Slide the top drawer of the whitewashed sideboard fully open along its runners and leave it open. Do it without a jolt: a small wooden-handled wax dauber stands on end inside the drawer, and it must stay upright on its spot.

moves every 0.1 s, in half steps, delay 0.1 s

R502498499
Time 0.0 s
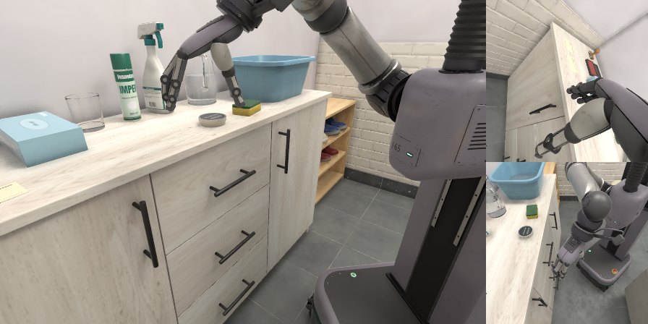C525 R484519349500600500401500490080t513490603i518589604m503590605r489590602e543485419

R502494499
R502480499e500482500
R502460499e500464500
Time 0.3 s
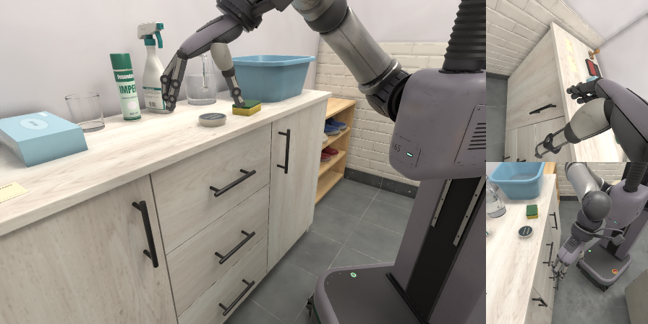C525 R484519349500600500401500490080t513490603i518589604m503590605r489590602e543485419

R502442499e502448499
R502434499e502442499
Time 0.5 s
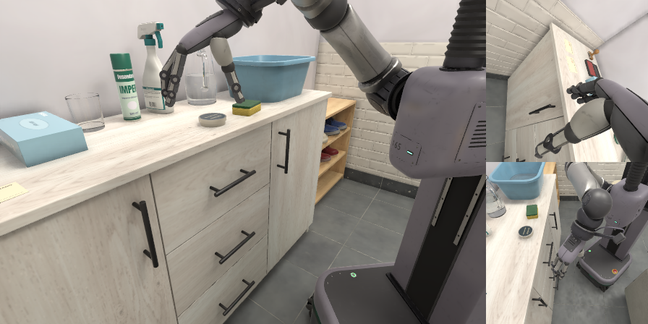C525 R484517349500600500401500490080t513490603i518589604m503590605r489590602e543482419

R502436499e502442499
R502446499e500444500
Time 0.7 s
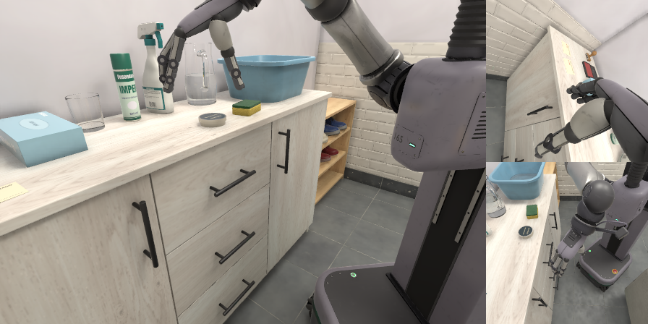C525 R484510349500600500401500490080t513490603i518589604m503590605r489590602e543476419

R502464499e498454504
hold
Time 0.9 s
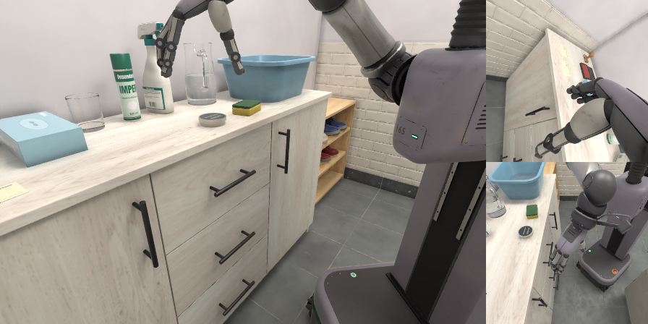C525 R484507349500600500401500490080t513490603i518589604m503590605r489590602e543473419

hold
hold
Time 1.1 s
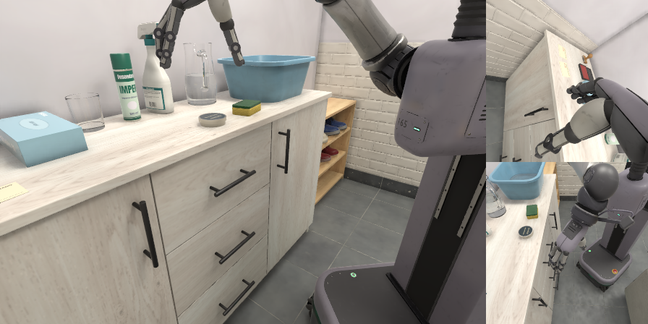C525 R484505349500600500401500490080t513490603i518589604m503590605r489590602e543470419

hold
R503498501498504501500t500501501i500499501m500498500r500498500
R503502505496510500500t500510501i500490501m500490500r500490500
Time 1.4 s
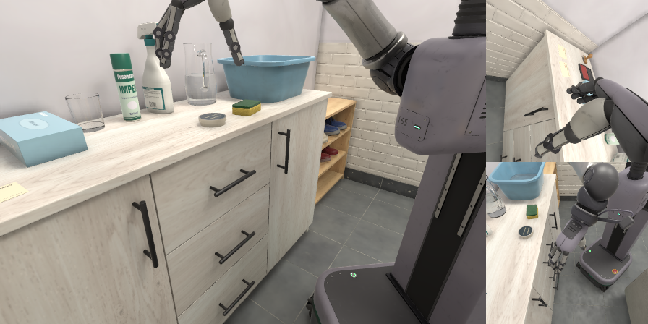C525 R484505349500600500401500490080t513490603i518589604m503590605r489590602e543470419

R504510510491522501500t500511501i500488501m500488500r500488500
R503522517487534501500t500514501i500489500m500488500r500489500
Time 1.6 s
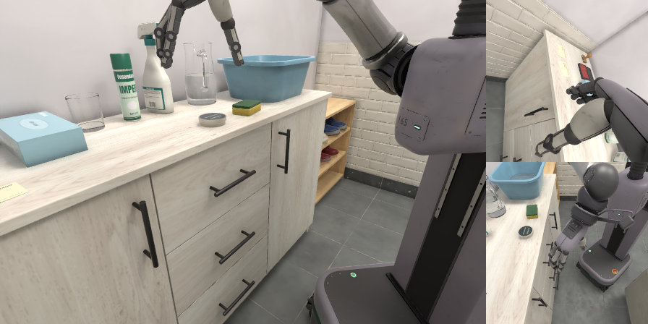C525 R484505350500600499400500491080t513493604i518586605m503587605r489587602e543470419

R503534524479550501500t500512500i500490499m500488500r500488500
R504544533472564501500t500504500i500499500m500499500r500494500
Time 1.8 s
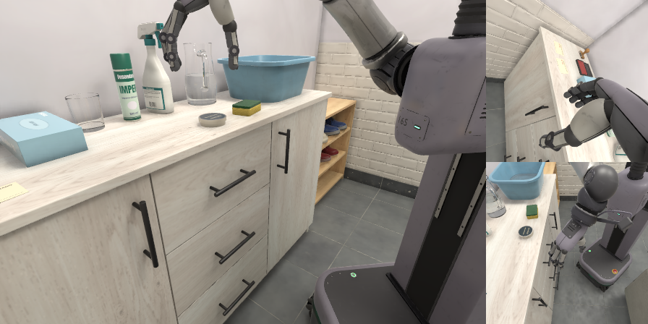C525 R484506350500600496400500499064t513501605i518577606m503578605r490578602e543469420

R505556542464578503500t501517499i500491500m500495500r500494500
R508566547460590504500t500504500i500495500m500495500r500496500
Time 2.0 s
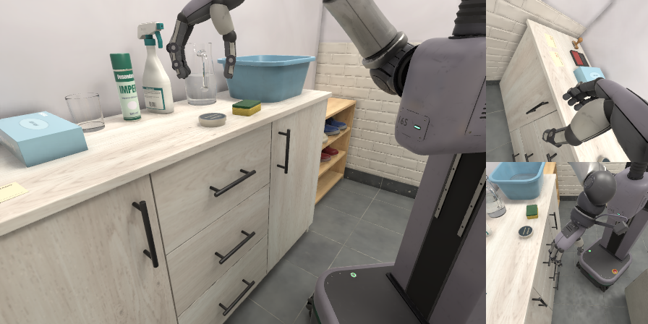C525 R484509353498599489401500515053t513507605i518572605m503573605r490572602e543469422

R510576553454598505500t501514498i500490499m500494499
R514580555452602507500t499497500i500499500m500497500
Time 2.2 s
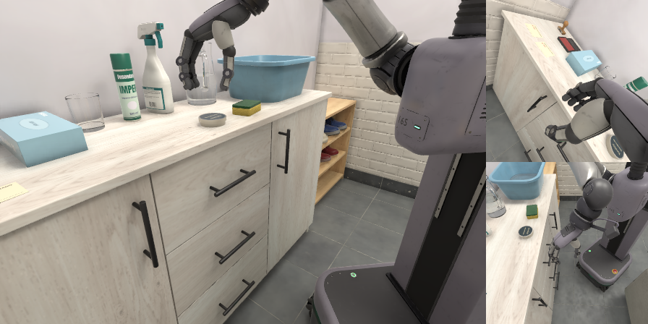C525 R485514356494598479407502538043t513514605i518568605m503571605r490570602e544468424

R516582559451602509500m500499500
R518582559451604509500
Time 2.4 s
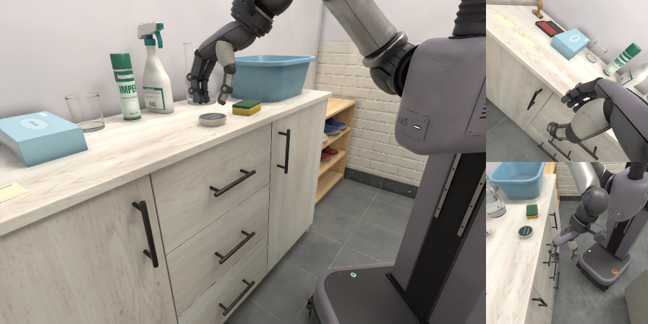C525 R485521360485594470421508561036t513517604i518565605m503568605r490568602e544467426

R521584560451604512500t500497500e503498505
R523584559449604513500e501500502
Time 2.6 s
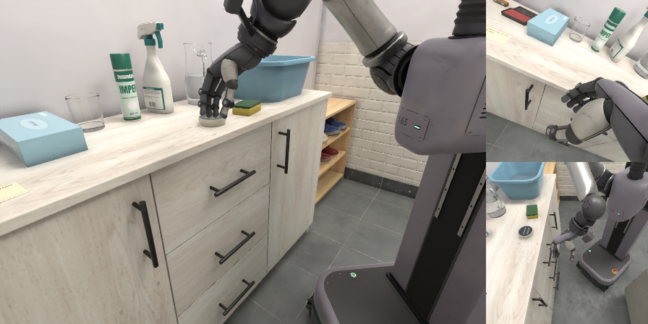C525 R486527365474589463441515579042t512512604i518567605m503568605r490568602e545467427

R526584559450604515500e499502498
R528584560450606515500e494506499
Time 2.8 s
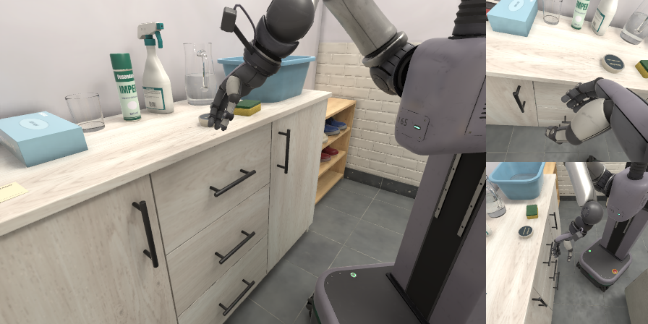C525 R487534369460583460465526590043t512512604i518567605m503568605r490568602e545467428

R530586559449606516500
R532586558449608516500
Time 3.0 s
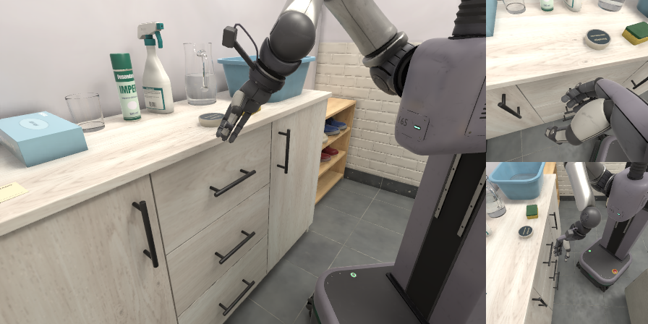C525 R489541374446575463490538592043t512511604i518567605m503568605r490568602e545467428

R533586557450608518500
R535584559450610518500
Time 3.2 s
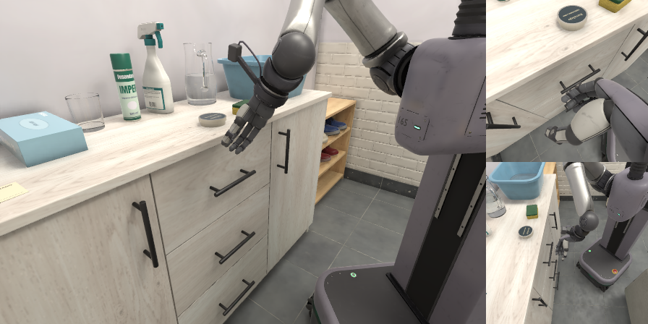C525 R490547379433568471514551585044t512511604i518567605m503568605r490568602e544468428

R535584559451610519500
R536584558451612519500
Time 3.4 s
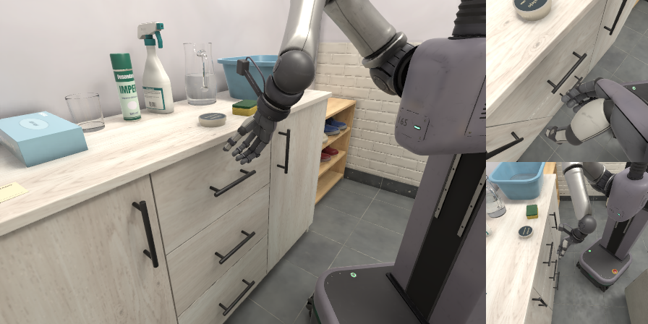C525 R493554384423561483535563569044t512511604i518567605m503568605r490568602e542470427

R535584556452614521500
R534582554452612521500
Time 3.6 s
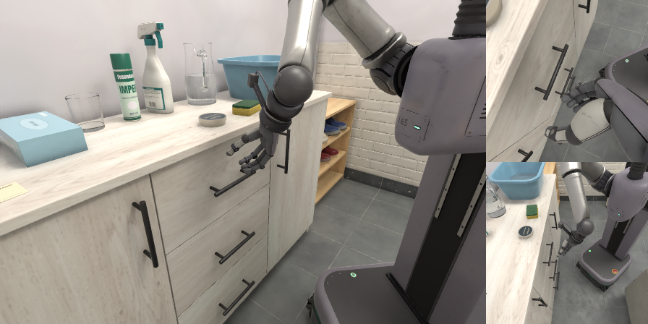C525 R495561390417556500549573547044t512511604i518567605m503568605r490568602e541471427

R532574551455606519500
R529564546460594516500
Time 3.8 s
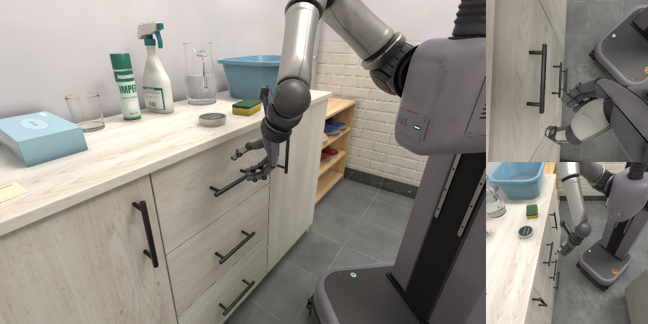C525 R497567395417552519555581520044t512511604i518567605m503568605r490568602e539473427

R523552537467580511500
R518542529473564510500
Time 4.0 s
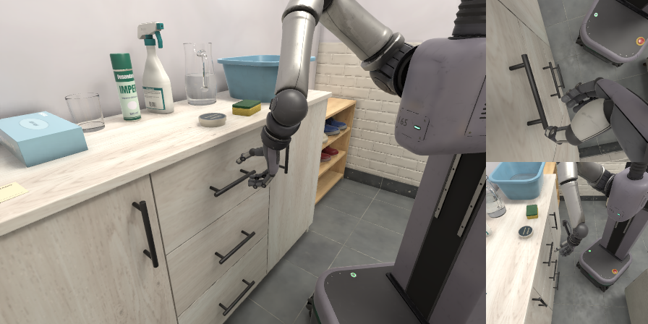C525 R500573399422552535554584494044t512511604i518567605m503568605r490568602e538475428

R513530520481548507500e495508503
R509518514487532506500
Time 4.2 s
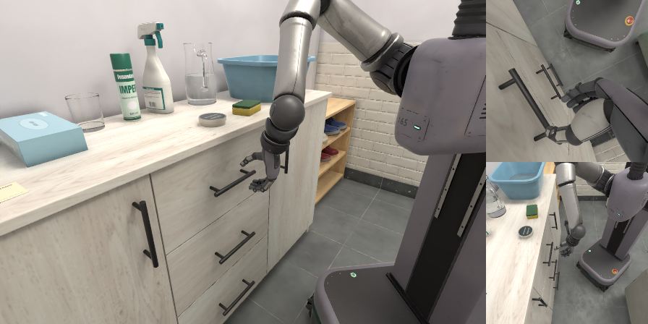C525 R502577402429553546548585477044t512511604i518567605m503568605r490568602e537477429

hold
R504502502
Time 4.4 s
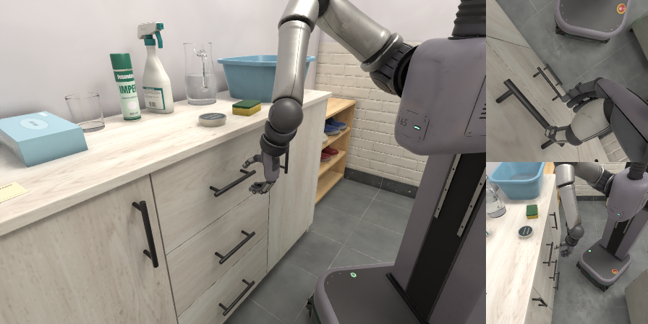C525 R503579404433554551544584468044t512511604i518567605m503568605r490568602e536477429

hold
hold
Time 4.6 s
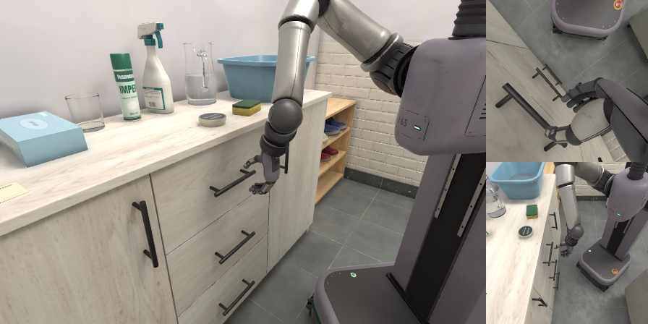C525 R503580405434554552543584466044t512511604i518567605m503568605r490568602e536477429

hold
hold
hold
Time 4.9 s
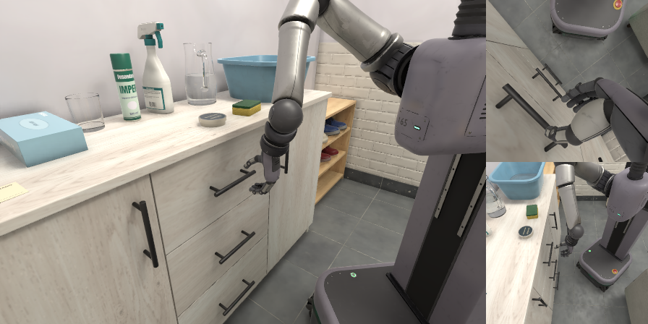C525 R503580405434554552542584466044t512511604i518567605m503568605r490568602e536477429

hold
hold
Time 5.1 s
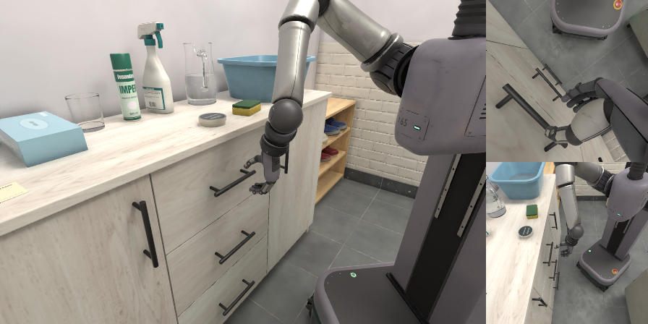C525 R503580405434554552542584466044t512511604i518567605m503568605r490568602e537477429

hold
R491508508t500505500i500495500m500495500r500495500
R478520518500502500500
R464534532t500505500i500495500m500495500r500495500
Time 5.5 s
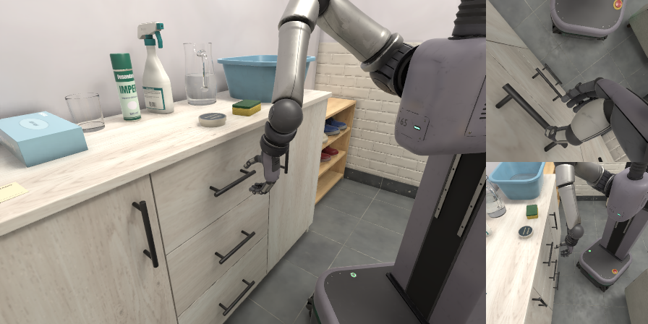C525 R503580405434554552542584466042t513512604i518566605m503567605r490567602e536477429

R453542541t500504500i500495500m500495500r500495500
R451542543t500504500i500495500m500495500r500495500
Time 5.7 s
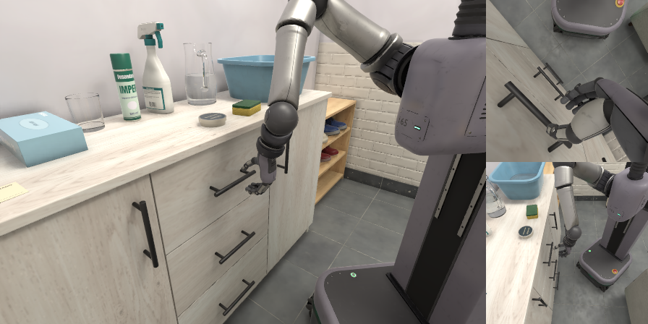C525 R500582407435554553542584466035t513516604i518563605m503563605r490564602e535479430

R455538538t500504500i500495500m500495500r500495500
R468528527t500504500i500494500m500495500r500494500
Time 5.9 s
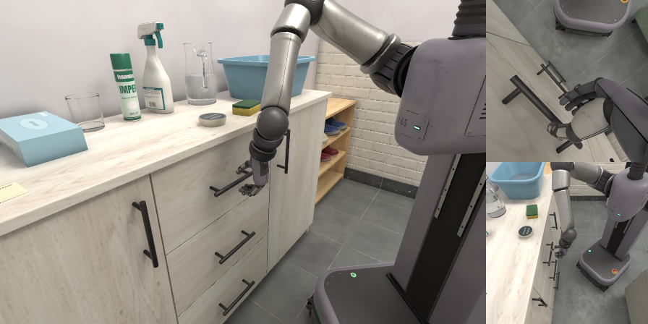C525 R495587411435555553542584466028t513518604i518559605m503559605r490560602e533484432

R478518518t500504500i500494500m500495500r500495500
R489510509t500504500i500494500m500495500r500494500
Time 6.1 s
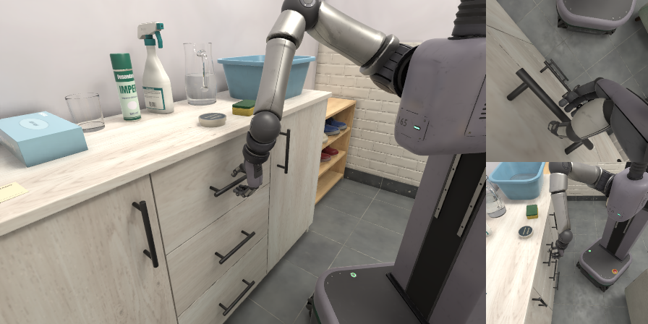C525 R493589413435555553542584466024t513520604i518556605m503557605r490557602e532485432

Rt500504500i500494500m500495500r500494500
Rt500504500i500494500m500495500r500494500
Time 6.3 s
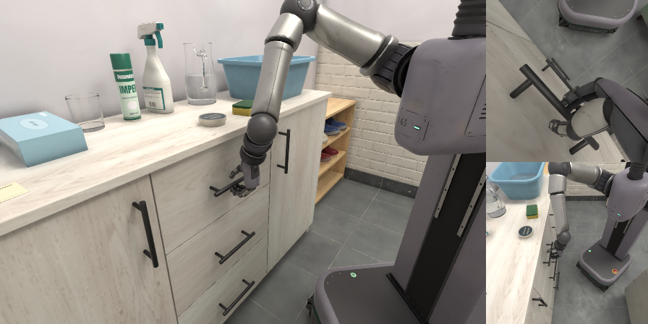C525 R491590414435554553542584466019t513522604i518553606m503554605r490554602e532486433

Rt500504500i500494500m500495500r500494500
Rt500505500i500494500m500495500r500494500
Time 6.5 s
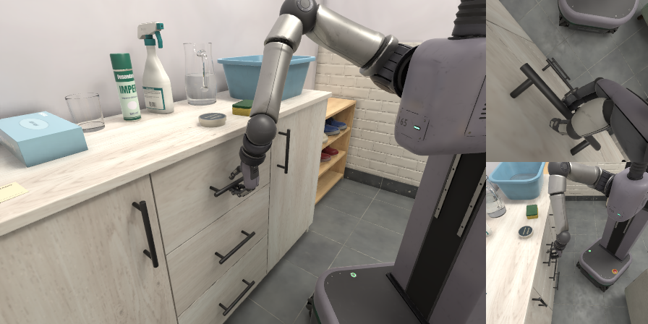C525 R491590414435554553542584466013t513524605i518549606m503551605r490550602e531486433

Rt500505500i500494500m500495500r500494500
Rt500505500i500498499m500495500r500499499
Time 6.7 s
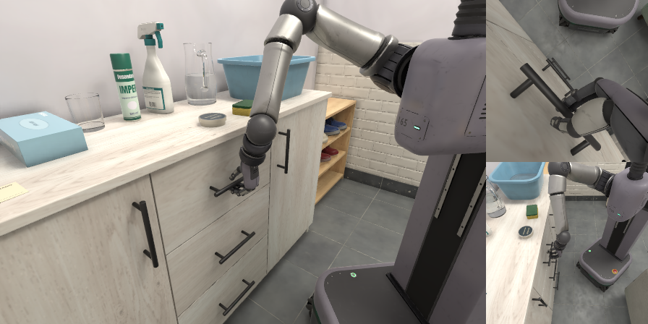C525 R491590414435554553542584466007t513528605i518547606m503547605r489546603e531486433

Rt500505500i500498499m500495500r500500499
Rt500505500i500498499
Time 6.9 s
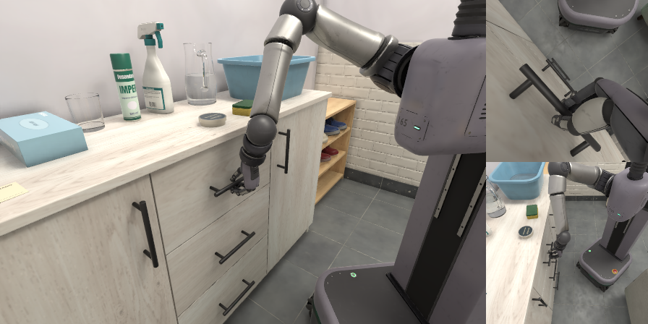C525 R491591414435555553542584466004t513530605i518547607m503545605r489545603e531486433

Rt500503500i500497499m500499500
Rt501515494i498484494m500497497r500498499
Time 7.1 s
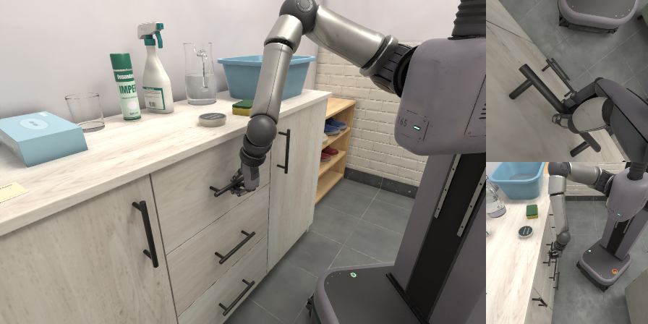C525 R491591414435555553542584466001t513531605i518547607m503542606r489546602e531486433

Rt504529485i497476489m501492495r501495498
Rt506537475i497470483m501489493r501494497
R502494496t506535476i499471484m500491495
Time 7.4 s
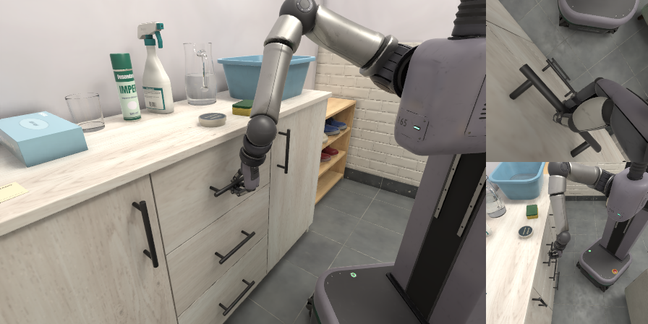C525 R491591415435554553542584466000t513534604i516545606m504541604r489545602e531486433

R506494494t505534477i497473485r501495498
R511494491t504532478m500493496
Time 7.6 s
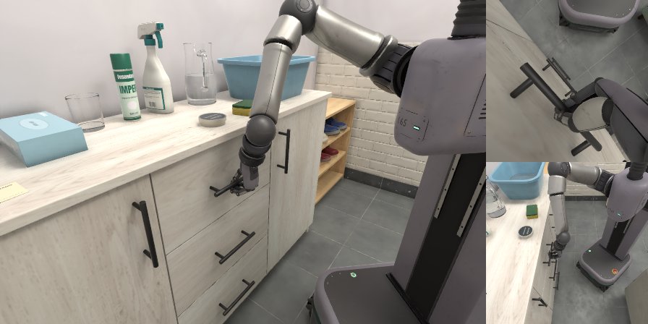C525 R491591415435554553542584466000t514536603i518544606m504539603r490544601e531486433

R516494488t504532479
R521494484
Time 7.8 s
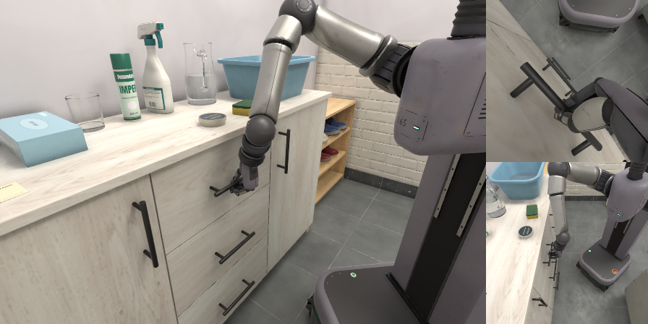C525 R491591415435554553542584466000t514536603i518544606m505539603r490543601e531486433

R525494480
R532494473
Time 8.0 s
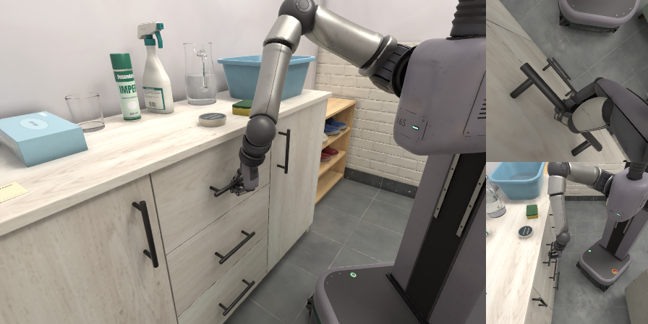C525 R491591415435554553542584466000t513535603i518544606m503538603r490543601e531486432

R540492466
R548492460m501493495
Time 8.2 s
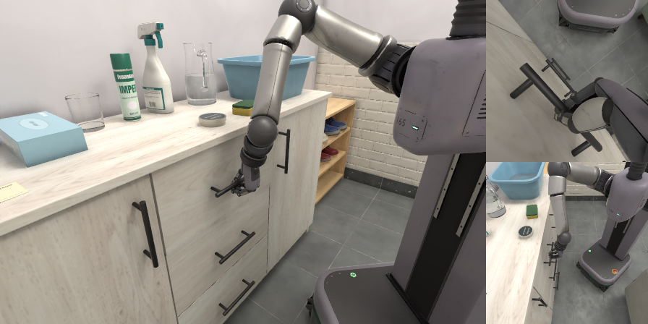C525 R492591414435554553542584466000t513535603i518544606m503538603r490543601e531486432

R557492452
R566494444
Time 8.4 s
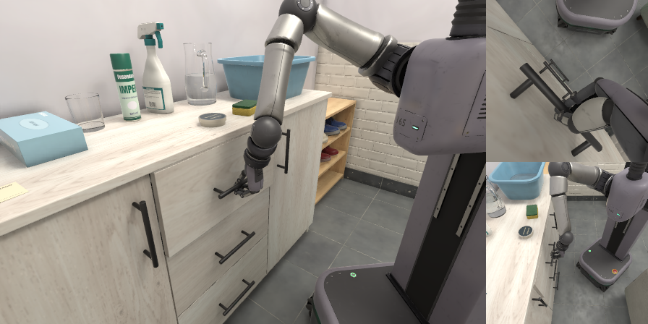C525 R495591412435554553542584466000t513535603i518544606m503538603r490543601e531485430

R575494439
R580494436
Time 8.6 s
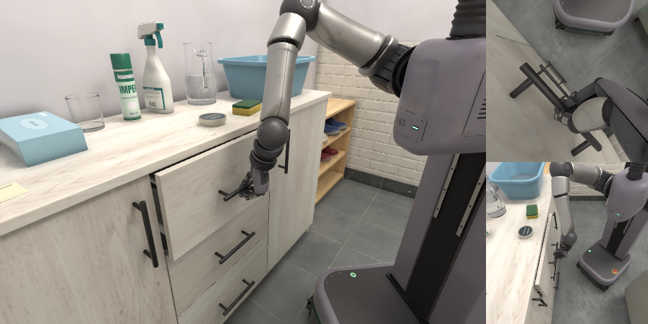C525 R498591408435554553542584466000t514535603i518544606m505538603r490543601e532485428

R582494434
R582494432
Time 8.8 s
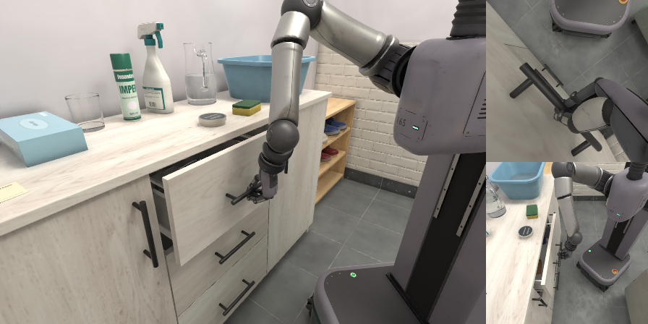C525 R504591404435554553542584466000t514535603i518544606m505538603r490543601e532484424

R582494432
R584494431
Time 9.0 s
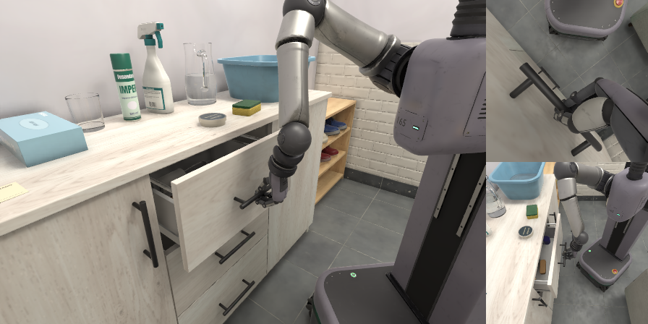C525 R509591400435554553542584466000t514535603i518544606m505538603r490543601e532484420

R585494432
R583494433
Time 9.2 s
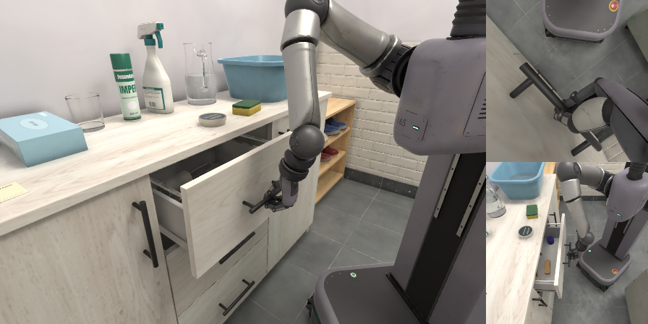C525 R515591395435554553542584466000t514535603i518544606m505538603r490543601e533484416

R583494433
R583494433
